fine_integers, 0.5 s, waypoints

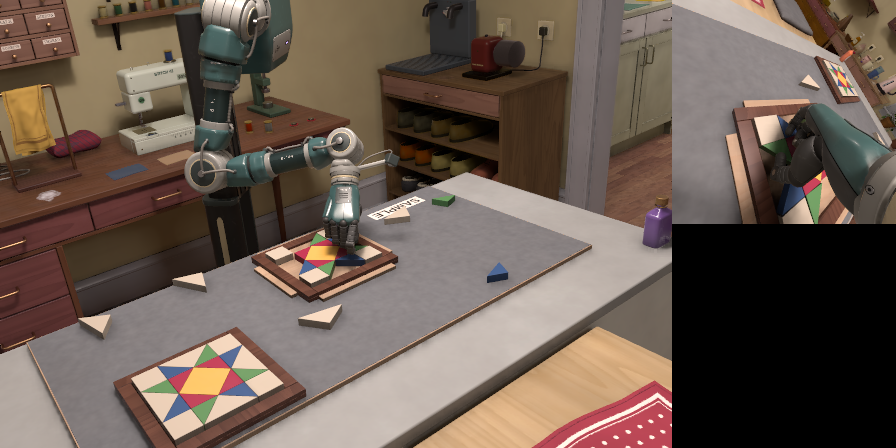R 330 -330 35, 0 0 -100, 9 -100 0, 18, tips 17 24 106, 17 70 108, 7 44 73, -10 41 64, -22 40 58. Base. Camera 631 -1502 664, -25 87 -42, 97 23 -9
33041,-32982,3476,31367,1384,-31,1798,1702,2392,10630,1709,7022,10776,669,4357,7260,-972,4084,6406,-2175,4006,5791,0,0,0

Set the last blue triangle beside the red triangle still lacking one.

50788,-36156,5238,29785,10134,49,2208,1602,2084,10635,1609,7321,10777,619,4353,7377,-971,3980,6568,-2086,3928,5967,-1,-2,0
